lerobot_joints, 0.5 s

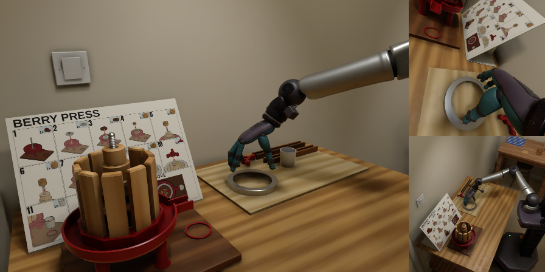R joints 63 80 68 80 -48 42 -43, 608 -145 70, -4 3 -100, 76 65 -1, 96, tips 15 -10 124, 22 104 125, 4 103 126, -14 86 124, -26 73 109. Torso joints 695. Base. Camera 187 526 402, 64 -71 -29, -75 -66 -3
{"j1.pos": 63.1, "j2.pos": 79.6, "j3.pos": 68.3, "j4.pos": 80.1, "j5.pos": -47.9, "j6.pos": 42.1, "j7.pos": -42.5, "grip.pos": 100, "thumb_x.pos": 15.1, "thumb_y.pos": -10.1, "thumb_z.pos": 123.7, "index_x.pos": 21.5, "index_y.pos": 104.1, "index_z.pos": 124.8, "middle_x.pos": 4.4, "middle_y.pos": 103.1, "middle_z.pos": 126.3, "ring_x.pos": -14.1, "ring_y.pos": 85.9, "ring_z.pos": 123.7, "little_x.pos": -26.1, "little_y.pos": 72.6, "little_z.pos": 109.2, "t1.pos": 695.1, "forward.pos": 0.0, "left.pos": 0.0, "turn_left.pos": 0.0}

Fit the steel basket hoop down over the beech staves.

{"j1.pos": 63.1, "j2.pos": 79.9, "j3.pos": 68.1, "j4.pos": 80.2, "j5.pos": -48.0, "j6.pos": 41.9, "j7.pos": -42.6, "grip.pos": 78, "thumb_x.pos": 15.1, "thumb_y.pos": 3.1, "thumb_z.pos": 124.1, "index_x.pos": 20.9, "index_y.pos": 89.3, "index_z.pos": 125.2, "middle_x.pos": 3.8, "middle_y.pos": 95.4, "middle_z.pos": 124.7, "ring_x.pos": -12.7, "ring_y.pos": 94.0, "ring_z.pos": 122.1, "little_x.pos": -27.2, "little_y.pos": 95.3, "little_z.pos": 106.4, "t1.pos": 695.1, "forward.pos": -0.1, "left.pos": -0.1, "turn_left.pos": 0.0}
